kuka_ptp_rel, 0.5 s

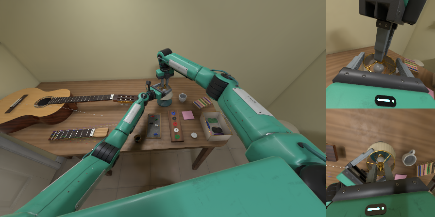R joints 79 17 -73 48 -108 92 -161, 793 -185 171, 1 0 -100, 17 -99 0, 22. L joints 44 -8 -36 52 -90 24 -71, 792 -185 150, 56 -82 -9, -83 -56 1, 95. Torso joints 643. Camera 134 -19 672, 65 -15 -74, -23 -97 0

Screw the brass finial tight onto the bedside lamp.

R: PTP_REL {A1 0.02, A2 -0.12, A3 0.00, A4 -0.32, A5 0.05, A6 -0.02, A7 -0.27}
R: GRIP(9.9)
L: GRIP(89.1)
